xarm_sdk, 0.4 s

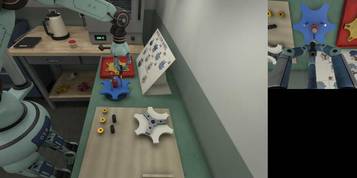R 476 262 200, -1 -1 -100, 45 89 -2, 14, tips 0 -14 146, 13 8 146, -14 8 146. Base. Camera 539 -347 631, 2 72 -70, 100 0 3
arm.set_servo_cartesian([476.3, 262.2, 200.2, -179.1, 0.0, 153.2])
arm.set_gripper_position(84)
arm.move_thumb(0.0, -13.5, 145.9)
arm.move_index(13.5, 7.8, 146.3)
arm.move_middle(-13.9, 7.7, 146.0)
base.move(0.0, 0.0, 0.0)

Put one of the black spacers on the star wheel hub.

arm.set_servo_cartesian([477.2, 270.0, 188.3, -179.5, 0.0, 153.2])
arm.set_gripper_position(2)
arm.move_thumb(0.0, -4.5, 141.7)
arm.move_index(1.0, 0.6, 139.9)
arm.move_middle(-0.1, 1.3, 139.0)
